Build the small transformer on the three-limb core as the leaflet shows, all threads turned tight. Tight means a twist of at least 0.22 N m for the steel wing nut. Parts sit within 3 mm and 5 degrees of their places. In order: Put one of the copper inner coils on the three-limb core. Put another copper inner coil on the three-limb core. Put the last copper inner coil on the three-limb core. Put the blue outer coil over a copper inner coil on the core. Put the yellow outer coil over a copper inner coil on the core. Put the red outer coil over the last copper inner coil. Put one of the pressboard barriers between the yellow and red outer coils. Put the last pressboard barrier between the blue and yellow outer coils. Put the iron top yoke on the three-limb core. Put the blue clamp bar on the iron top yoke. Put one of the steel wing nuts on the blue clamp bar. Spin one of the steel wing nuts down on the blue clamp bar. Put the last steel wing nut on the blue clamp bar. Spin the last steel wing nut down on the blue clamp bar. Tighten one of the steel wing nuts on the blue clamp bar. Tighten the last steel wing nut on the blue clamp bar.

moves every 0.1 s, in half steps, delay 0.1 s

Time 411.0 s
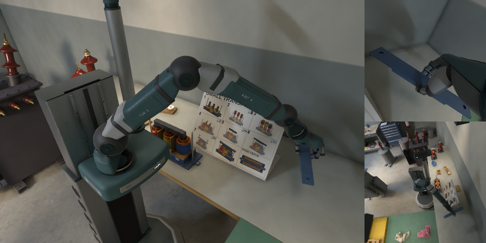C535 R612656415508597525595500470031t515524624i522570625m504570625e499569405

R479388504500498500500
R459394509
R433416513500498500500
R412440517500496500500
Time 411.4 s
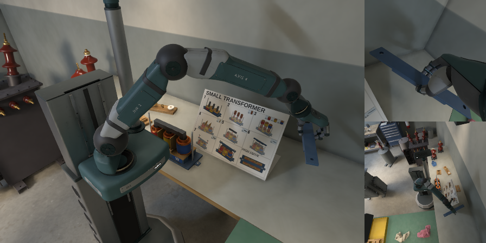C535 R606632416508597525596500471031t515524624i522570625m504570625e486557405

R397468519
R392486519500494500500
R388498518
R386502516500494503500
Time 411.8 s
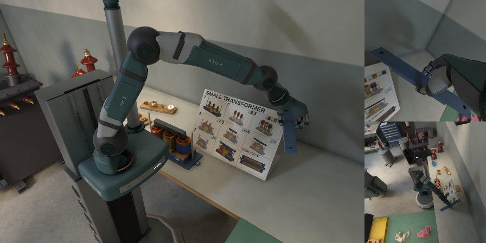C535 R585627420508597525597499474031t515524624i522570625m504570625e467546405

R386504513
R389504511500496503500
R391504509500496500500
R395502508500496500500t504524493i499484496
